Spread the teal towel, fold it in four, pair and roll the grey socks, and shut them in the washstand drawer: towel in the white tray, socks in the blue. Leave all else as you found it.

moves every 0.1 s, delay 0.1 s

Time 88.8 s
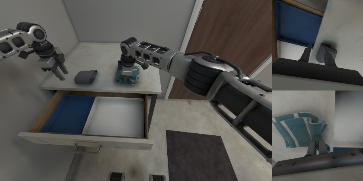C549 R483602367483596520500521402008e542541304 L406589358500600507497493600038e387534285 E503549

hold
hold
R494480500501494500500
R488460499501488500500
R482455493502484499500
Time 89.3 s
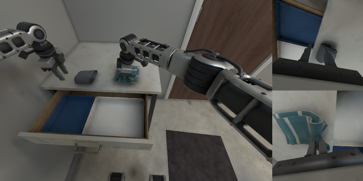C549 R481596368481596520506521403008e541540304 L406589358500600507497493600038e387534285 E503549

R478461486502481499500
R474466479504477499500
R471470474505474499500
R470475471505473499500e497486500
R470479470505473500500e495490500
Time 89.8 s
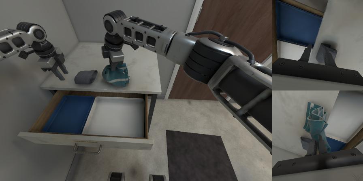C549 R468577358476595518544527414008e539531305 L406589358500600507497493600038e387534285 E503549

R471487469506473501500e497497500
R472496468506473502500
R472502468506473503500
R472506468506473504500
R474509468506474504500
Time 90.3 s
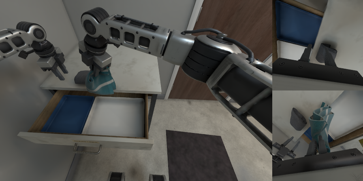C549 R452573340465593513578537450008e538530305 L406589358500600507497493600038e387534285 E503549

R476512470506475504500
R479520477505479504500
R483529485504482504500
R488538493503486504500e496521495
R493544498502490504500e499523494
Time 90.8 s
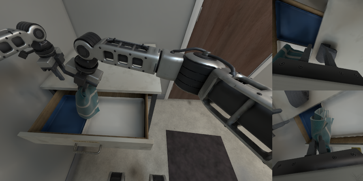C549 R441584328454589505588546487008e535538303 L406589358500600507497493600038e387534285 E503549

R500544500501494503500
R506541500501496502500
R517534500501498500500
R527528499500499498500
R538523498500499495500
